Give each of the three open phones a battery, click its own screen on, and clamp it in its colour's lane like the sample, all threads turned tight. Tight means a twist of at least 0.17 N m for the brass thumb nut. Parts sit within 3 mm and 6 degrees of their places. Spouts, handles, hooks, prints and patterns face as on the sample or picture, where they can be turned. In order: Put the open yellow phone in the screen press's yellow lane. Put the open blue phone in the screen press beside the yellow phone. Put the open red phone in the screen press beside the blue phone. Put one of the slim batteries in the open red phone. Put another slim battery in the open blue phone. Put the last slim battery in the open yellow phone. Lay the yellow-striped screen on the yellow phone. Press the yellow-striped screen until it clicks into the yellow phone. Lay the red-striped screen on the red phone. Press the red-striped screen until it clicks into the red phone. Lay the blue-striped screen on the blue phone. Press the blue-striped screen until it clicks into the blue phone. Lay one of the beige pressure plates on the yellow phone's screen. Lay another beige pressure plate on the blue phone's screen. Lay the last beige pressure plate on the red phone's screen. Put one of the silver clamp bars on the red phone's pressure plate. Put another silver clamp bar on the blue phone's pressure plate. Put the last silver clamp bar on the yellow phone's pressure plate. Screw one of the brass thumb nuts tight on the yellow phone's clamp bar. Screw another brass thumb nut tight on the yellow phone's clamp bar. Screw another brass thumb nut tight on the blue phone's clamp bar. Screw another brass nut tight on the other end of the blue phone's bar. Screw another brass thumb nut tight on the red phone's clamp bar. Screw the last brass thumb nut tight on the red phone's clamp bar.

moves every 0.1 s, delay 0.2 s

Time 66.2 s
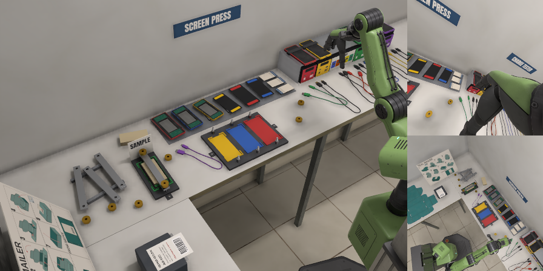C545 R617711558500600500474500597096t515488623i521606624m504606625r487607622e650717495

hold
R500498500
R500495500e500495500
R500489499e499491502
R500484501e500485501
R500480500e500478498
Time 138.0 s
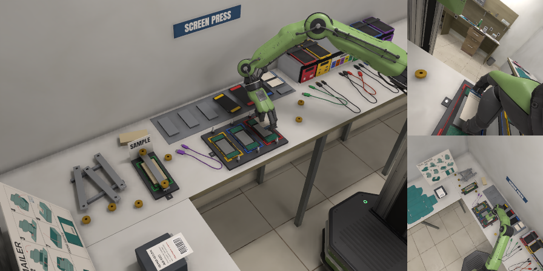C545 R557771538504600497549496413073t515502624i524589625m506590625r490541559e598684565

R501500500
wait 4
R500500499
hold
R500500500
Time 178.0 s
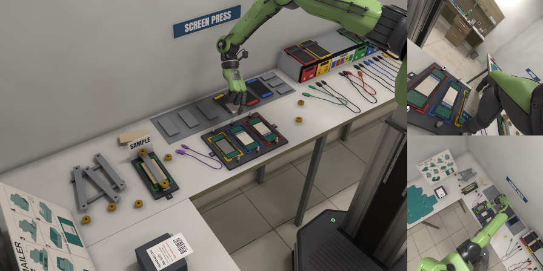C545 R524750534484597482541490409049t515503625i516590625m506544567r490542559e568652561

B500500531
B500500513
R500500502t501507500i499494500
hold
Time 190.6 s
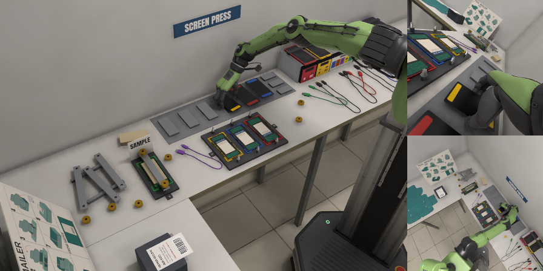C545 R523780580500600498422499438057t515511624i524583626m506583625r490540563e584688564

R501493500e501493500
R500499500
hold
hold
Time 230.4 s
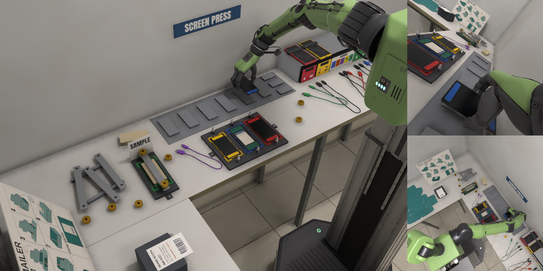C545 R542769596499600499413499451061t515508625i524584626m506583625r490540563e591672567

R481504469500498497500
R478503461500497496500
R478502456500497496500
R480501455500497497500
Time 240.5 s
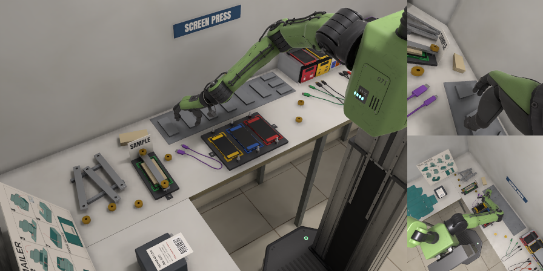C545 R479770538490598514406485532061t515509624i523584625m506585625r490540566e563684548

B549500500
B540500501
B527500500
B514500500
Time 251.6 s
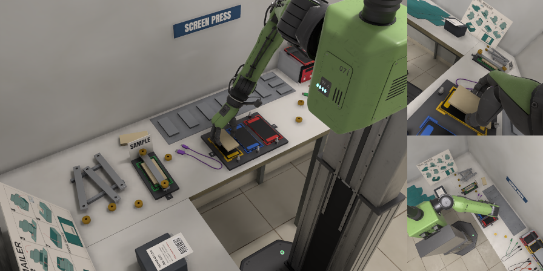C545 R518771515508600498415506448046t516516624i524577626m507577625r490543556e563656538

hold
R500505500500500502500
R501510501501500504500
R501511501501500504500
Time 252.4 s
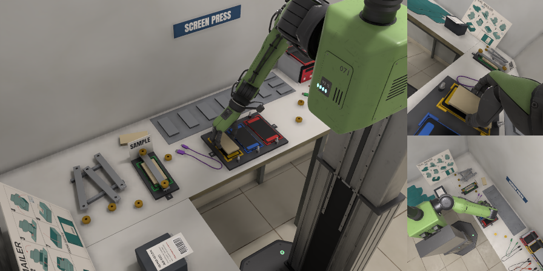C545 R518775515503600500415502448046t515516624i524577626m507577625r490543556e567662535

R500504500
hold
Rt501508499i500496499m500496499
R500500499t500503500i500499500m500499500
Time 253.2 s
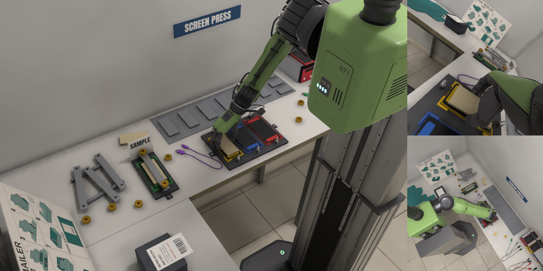C545 R518778515500600500415500448049t515514624i524578626m507578625r490543556e569665533

Ri500505500m500504500r500500501
Rt500498500i500503500r500498505
Rr500497506
Rr500498507
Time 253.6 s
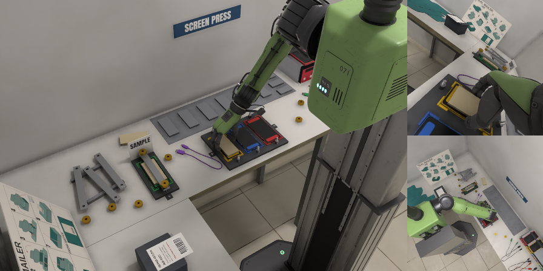C545 R518778515500600500415500448056t514511624i524582626m507582625r490543556e569665533

Rr500499505
Rr500500504
hold
R500499500
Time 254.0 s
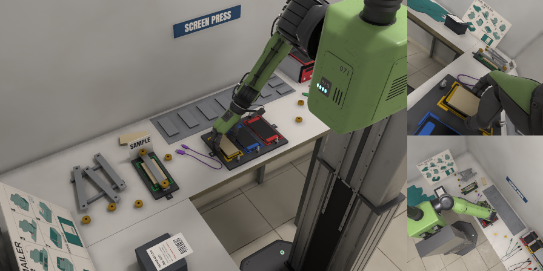C545 R518778515500600500415500448058t514510624i524583626m507583625r490540564e569665533

R500494500500500498500
R497488500499501496500
R486486502499506495500
R475488503500512494500
R469492503501515496500
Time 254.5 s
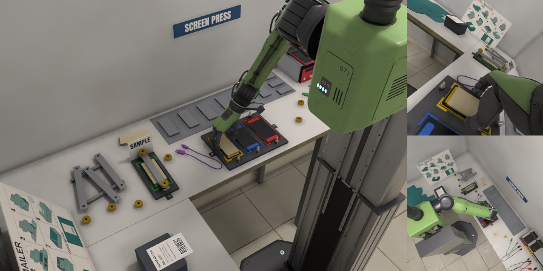C545 R518775515503600499414502448058t514510624i524583626m507583625r490540566e567662535

R467497503502516498500t501499500i500501500m499501500
R468500504503517500500
R468500504503517501500
R468501504503517502500m500501500
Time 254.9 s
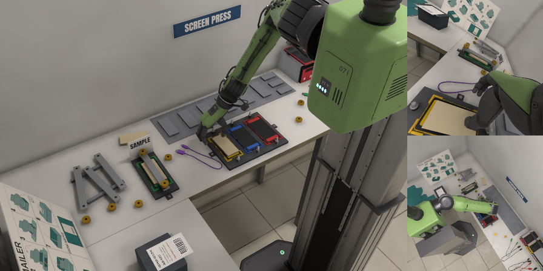C545 R505772517509600499406509467058t515510624i524583626m507583625r490540566e559659537

R469501505502517503500
R469501505502517503500
R469501504503516503500
R470500504503516504500
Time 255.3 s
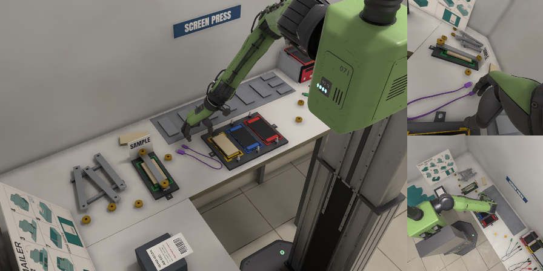C545 R492772519507600500400507494060t515510624i524584626m506584625r490540566e554663534

R470499505502516504500
R470499505502517504500
R470499504503517503500
R471497505503516503500
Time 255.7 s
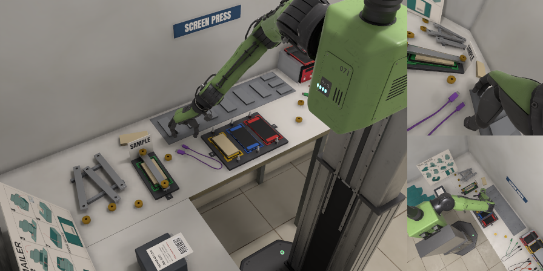C545 R479771522502600503402502519060t515510624i524584626m506584625r490540566e550669530

R471496505502516503500
R471496505502517503500
R471494505502517503500
R472493505502516502500
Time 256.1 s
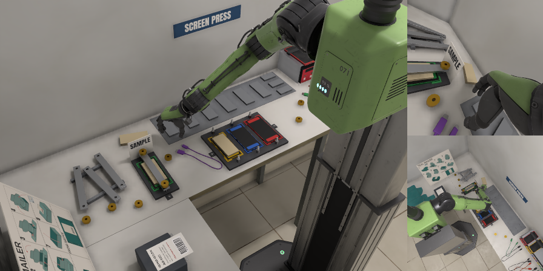C545 R466771524499600506410496543060t515510624i524584626m506584625r490540566e544676524

R472493505502517502500
R473491505501517502500
R474490505501517501500
R475489504500517501500
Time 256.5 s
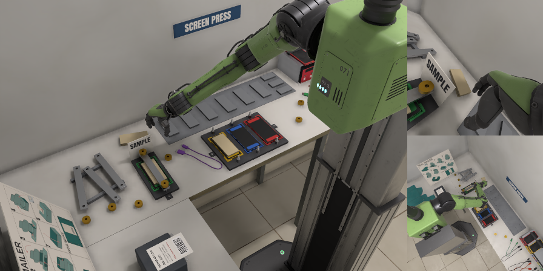C545 R455769526497600509422493562060t515510624i524584626m506584625r490540566e535682516

R475488503500517501500
R476487503499517500500
R477486502499517500500
R479484501498516500500
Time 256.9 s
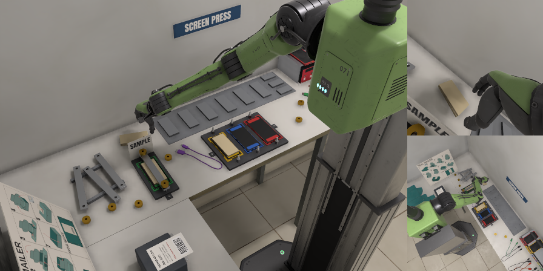C545 R442764528498600510444491582060t515510624i524584626m506584625r490540566e523684507

R480483501497516500500
R485486501497513500500
R490489500498509500500
R496494500
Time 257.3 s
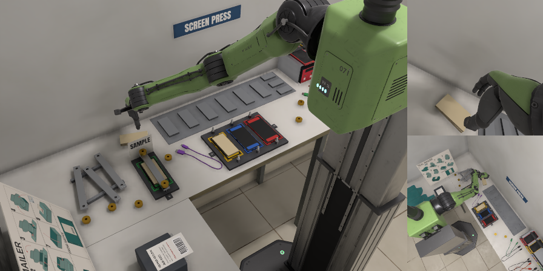C545 R434759529500600507464494593060t515509624i524584626m506584625r490540566e509681498

R499497500500501500500
hold
hold
hold
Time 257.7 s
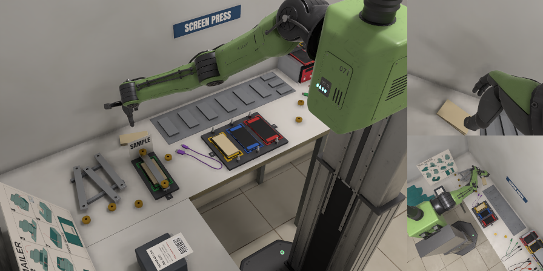C545 R430755529501600504475497597060t515509624i524584626m506584625r490540566e504678495

R500504500e501505500
R500512500e501512500
R500520500e500519499
R500526500e499522498
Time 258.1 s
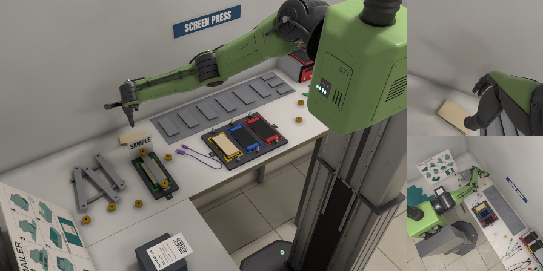C545 R430756529501600504475496597060t515509624i524584626m506584625r490540566e504679495

R499528499e498522497
R499526499e499522498
R500522499e500522500
R500520499e501522501
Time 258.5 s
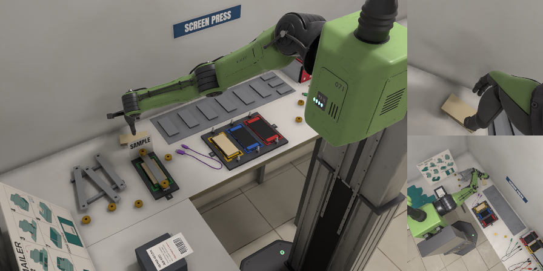C545 R430768529501600503474497597060t515509624i524584626m506584625r490540566e504688495

R500517500e501521502
R500511500e501515502
R499503500
R500499500
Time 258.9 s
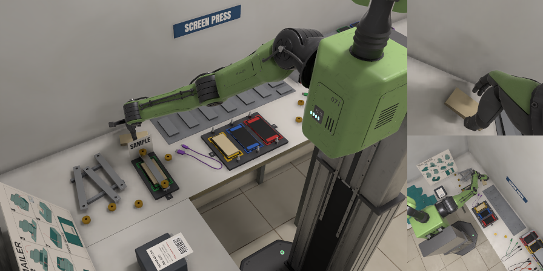C545 R430776528501600504475497597060t515509624i524584626m506584625r490540566e504698495

hold
hold
hold
R500505501499502501500
R500508501498503501500
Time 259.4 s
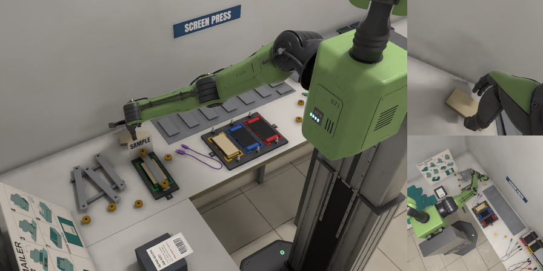C545 R430776528501600504475496597060t515509624i524584626m506584625r490540566e504700495

R500509500498502501500
R500509500498501501500
R500507500498500501500
R500504500
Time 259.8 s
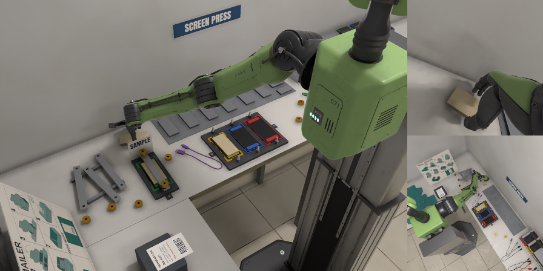C545 R430779529500600501477499597060t515509624i524584626m506584625r490540566e502699493

hold
R500500500
Rt500505500i500496500m500496500
Rt500506500m500495500
Ri500495500m500495500
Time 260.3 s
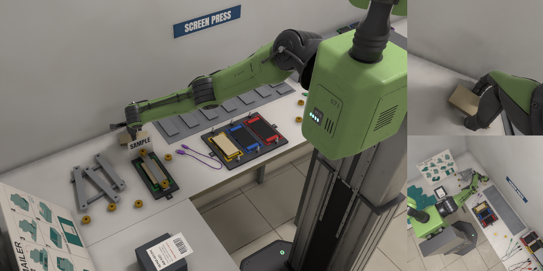C545 R430781529499600499477500597060t515509624i524584626m506584625r490540566e501699492

Rt500505500i500495500m500495500
Ri500495500m500495500
Rt500499500i500495500m500495500
Rt500503500i500499500m500499500
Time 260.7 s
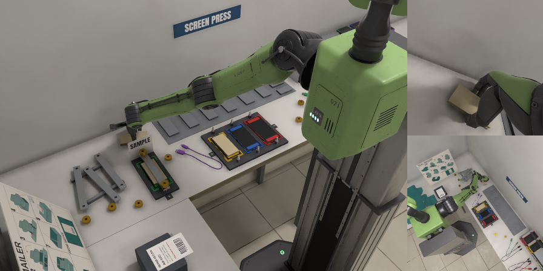C545 R430781529499600499477500597049t515515624i524579626m506579625r490540566e501699492

Rt500509499i500498499m500498499r500500498
Rt500512499i499498499m500498499r500500497
Ri499496499m500497499
Rt501510499i499494500m500494499r500500497
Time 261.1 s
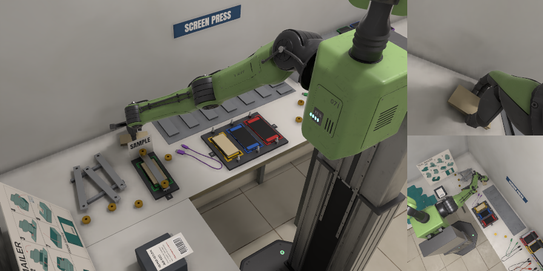C545 R430781529499600499477500597047t515516624i524578625m506578625r490540565e501699492

Rr500500497
hold
Ri500494499r500500497
R500495500e501495500
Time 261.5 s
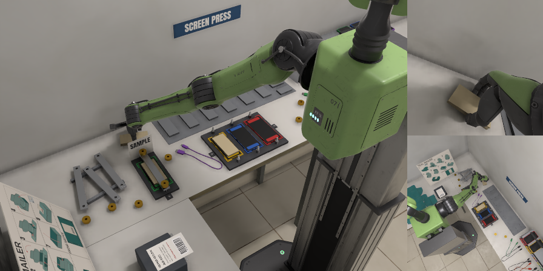C545 R430781529499600499477500597046t515516624i523578626m506577625r490540561e501699492

R500486500t500510499r500501497e501487501
R501479500e502481501
R501477500e502479501
R501480500r500501499e500480500
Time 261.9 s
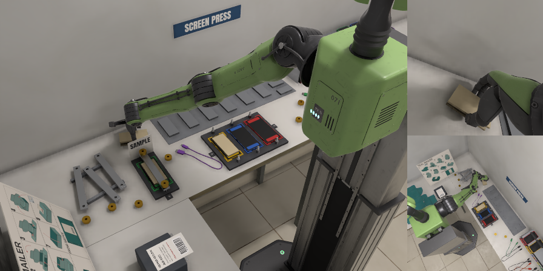C545 R429777529499600500477500597046t515516624i524577625m506577625r490541558e501696492

R501486500e500485499
hold
R500500499r500501499
hold
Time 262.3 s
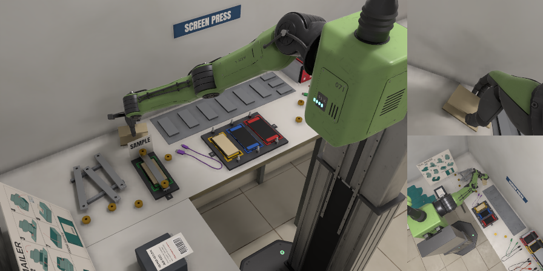C545 R430770529499600500477500597046t515516624i524577625m506577625r490542557e501688492

hold
hold
B497500500
B488500500
B473500500
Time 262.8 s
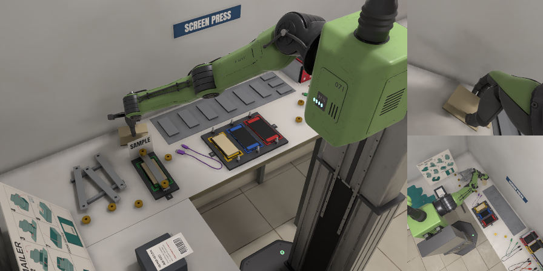C545 R430770529499600499477500597046t515516624i524577625m506577625r490543556e501688492

B459500500
B449500499
B444500499
B445500499
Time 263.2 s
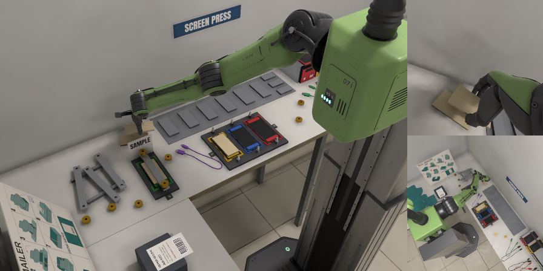C545 R438771533499600500477500597046t515516624i524577625m506577625r490543556e511688497

B453500500
B465500500
B479500500
Rt501511499i499495500
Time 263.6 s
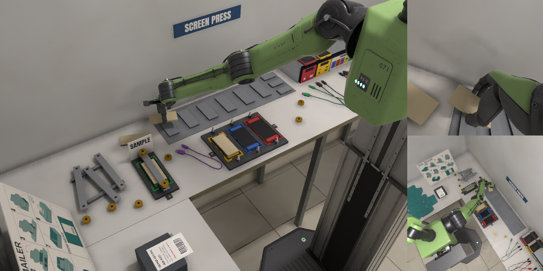C545 R460770547499600499478500597046t515516624i524577625m506577625r490543556e531688509

hold
hold
hold
hold
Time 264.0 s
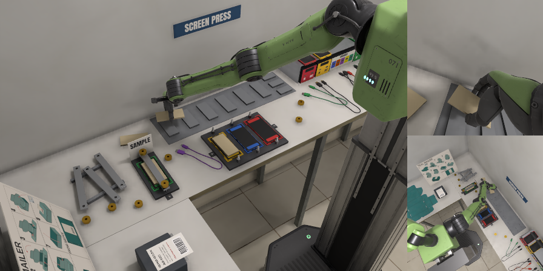C545 R464770549499600499478500597046t515516625i523577626m506577625r490543556e535688512

hold
hold
hold
R502502499501497500500
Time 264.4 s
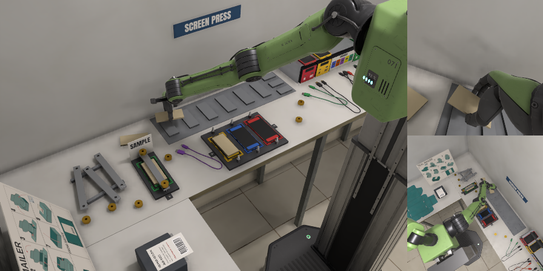C545 R464770549499600499478500597046t515516625i523577626m506577625r490543556e535688512

R505504498502492501500
R510505495503488502500
R513505493504484502500
R515504492503482502500
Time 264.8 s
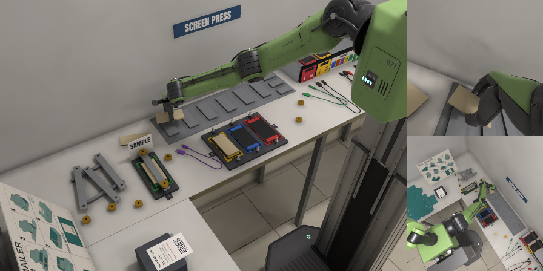C545 R464771549499600501474499597046t515516625i523577626m506577625r490543556e539690514

R515503491503482502500
R516502490502483502500
R518501489501482502500
R520499489501482501500
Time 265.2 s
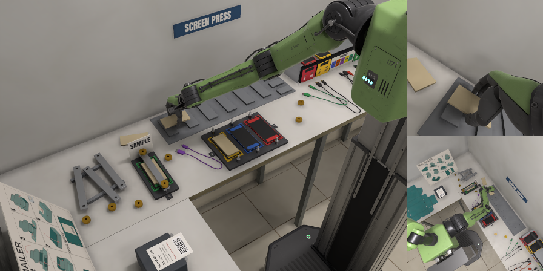C545 R470773545495600506449492586046t515516625i523577626m506577625r490543556e553694524

R520497490501482501500
R521496490500482501500
R521496490500483500500
R522496489500483499500
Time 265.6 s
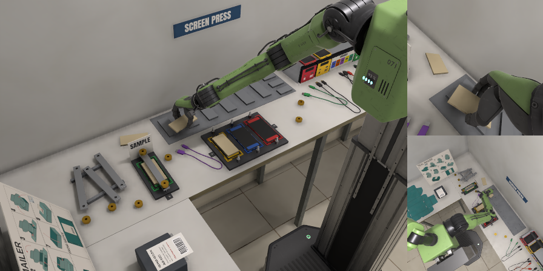C545 R479772541491599506428489568046t515516625i523577626m506577625r490543556e566691535

R522495489500482499500
R523495490499482498500
R523495490499482498500
R523496490500482497500
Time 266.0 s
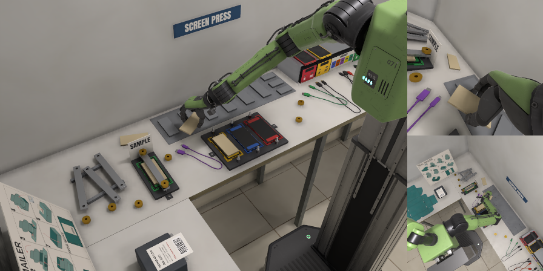C545 R488770537490599504412490546046t515516625i523577626m506577625r490543556e573684545

R524497491500483496500
R525498492499483496500
R526498492499483496500
R527500493500483495500
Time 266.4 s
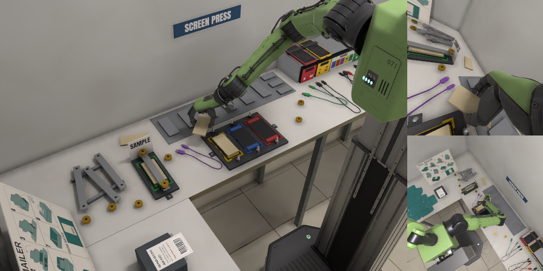C545 R498768532494600501402494521046t515516625i523577626m506577625r490543556e576674552

R527501494500482495500
R528502495499482495500
R530502495499483495500
R531503496499483496500
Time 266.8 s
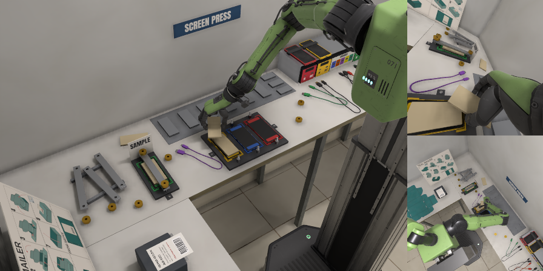C545 R509768529501600500400501494046t515516625i523577626m506577625r490543556e577666557

R533504498499483496500
R535503499498483496500
R535502499498483497500
R529502500498486498500
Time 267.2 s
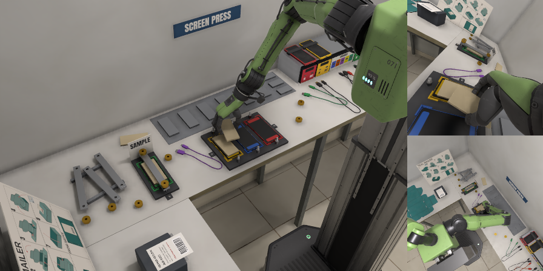C545 R523770527507600500406507468046t515516625i523577626m506577625r490543556e579661559

R521501500499491498500
R511500500499495499500
R503499500
hold
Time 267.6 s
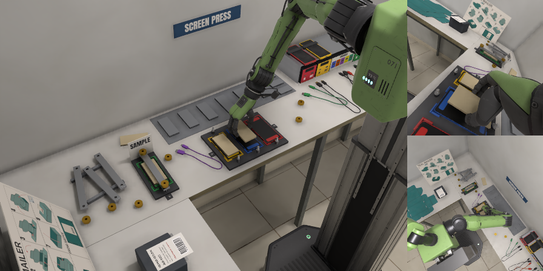C545 R536771527511599499414509449046t515516625i523577626m506577625r490543556e582658561

hold
hold
R501505501500500502500
R502510501500501504500
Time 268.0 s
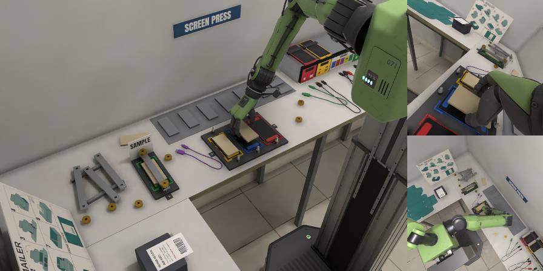C545 R537771527511599498415509448046t515516625i523577626m506577625r490543556e582658561

R502511501500501504500
R501509500500500504500
R500508499500500503500
R500507499500500503500
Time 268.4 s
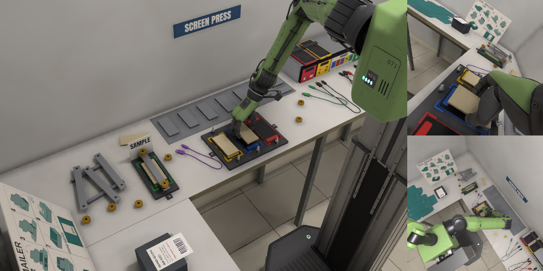C545 R537774527507600498415505448046t515516625i523577626m506577625r490543556e587663560

R500505500
R501503500499500501500
hold
Rt500508499i500496499m500497499
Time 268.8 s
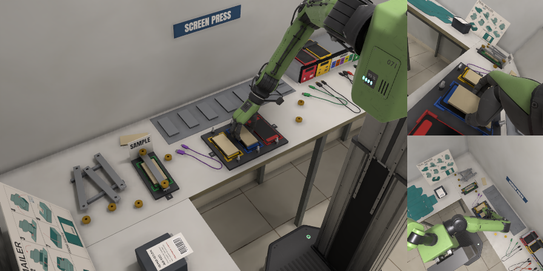C545 R537777527503600498415501448046t515516625i523577626m506577625r490543556e591667558

Rt500503500i500499500m500499500
Rt500499500i500501500m500501500
Rt500498500i500502500m500502500
Rt500497500i500503500m500503500
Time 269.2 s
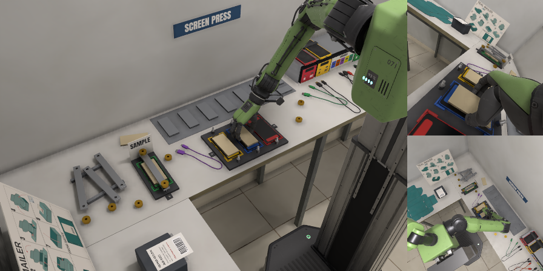C545 R537778527502600498414501448047t515516625i524577626m506577625r490543556e591668557

Rt500496500i500504500m500504500
Ri500504500r500498504
Rt500498500i500502500r500499505
Rr500500506
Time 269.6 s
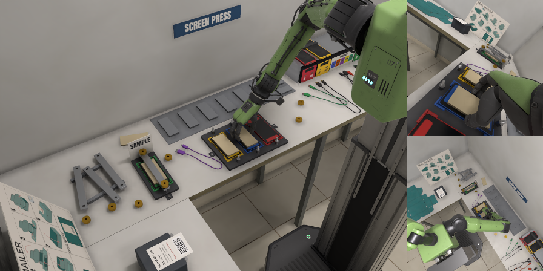C545 R537777527502600498414501448053t515513625i524581626m506581626r490543556e591668557

Rr500499506
Rr500499505
hold
hold
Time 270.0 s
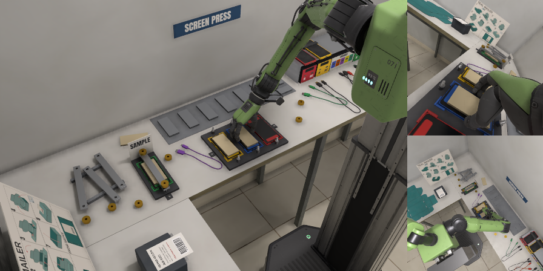C545 R537777527502600498414501448057t515511625i524583626m506582626r490542561e591668557

R499494501500500498500r500500501
R498488501500499496500
R499486500501499494500
R500488499501500494500
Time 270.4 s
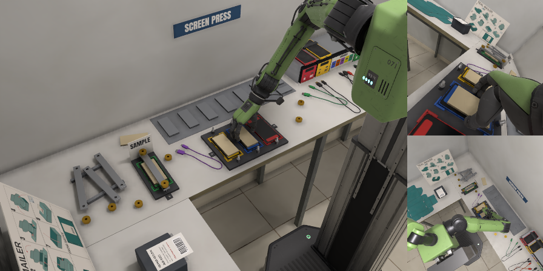C545 R537776527503600497414502448057t515511625i524583626m506582626r490541565e590666558

R500493499
R500497499
hold
hold
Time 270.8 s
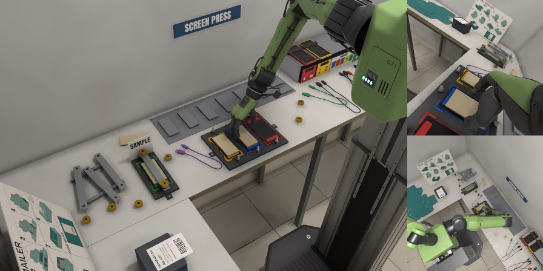C545 R537772527510599498415508448057t515511625i524583626m506582626r490541566e583659561

hold
Rt500498500i499503500m500495498
Rt500491501i497511501m499481489
Rt500483500i494518500m499468472
Rt500480498i494518498m500467460
